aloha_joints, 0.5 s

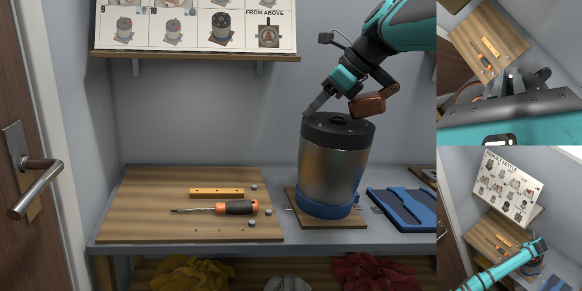R joints -4 -19 115 34 76 99, 486 148 242, 12 55 -82, 98 -20 0, 15. Base. Camera -226 185 451, 89 22 -41, 25 -97 3
[-0.062, -0.333, 2.004, 0.597, 1.334, 1.733, 0.13, 0.000, 0.000, 0.000]

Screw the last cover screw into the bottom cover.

[-0.124, -0.116, 1.823, 0.454, 1.851, 0.858, 0.13, 0.000, 0.000, 0.000]
